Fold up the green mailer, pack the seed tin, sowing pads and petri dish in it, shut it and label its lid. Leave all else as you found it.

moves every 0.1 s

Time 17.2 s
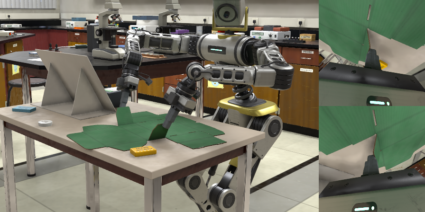C513 R463603679482588457546469417000e472539773 L505603614453588502555531423000e603559616

R514500477494498492500 L485500523510501502500
R513505477502498495500 L485505523503502495500
R513510478507498497500 L487510521500503492500e472499504
R512513480509498497500 L488513519498503491500e473498505
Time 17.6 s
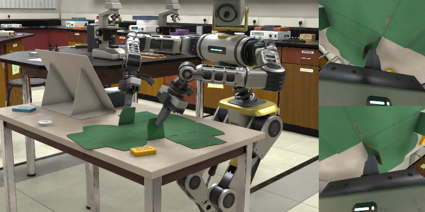C513 R469604671490589455545463419000e473542765 L499604623455589511554537424000e595560618

R510516483509497498500 L490516516497502491500
R508519486509497498500 L491519513498502491500
R506521491508498497500 L494521510499502492500
R504520494507499497500 L496520506499502493500
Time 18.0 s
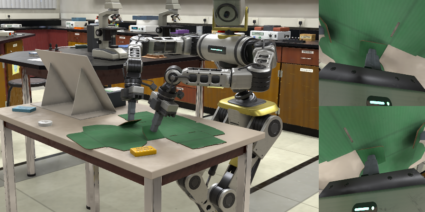C513 R473611664495594467547473416000e477546752 L495611629468594510556528422000e584561620

R502513497 L498513503500501495500
hold
hold
R497489506506499501500 L504489495496500495500
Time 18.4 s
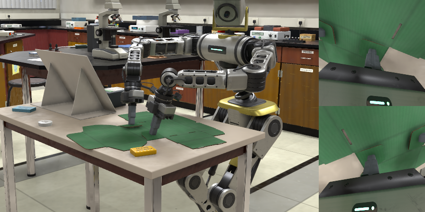C513 R473614663497596471547476415000e478547749 L494614630473596510556524421000e581561622

R492475513512499502500 L508475487492501490500
R486470520515499503500 L512469479490501489500
R485474525515499503500e504477495 L515473476491501488500
R487471523512498500500 L515471477495502489500
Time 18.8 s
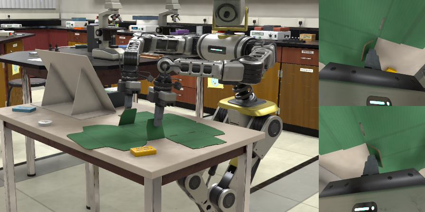C513 R469604671494599491549495413000e480539747 L499603622489599498557505418000e577554622

R493467520508497497500 L515468484500503492500
R511477521505497496500 L524478501502503495500e511488494
R530492523502498497500 L534492516501502496500e525495490
R538502525501499498500 L540501522501501498500e534500488
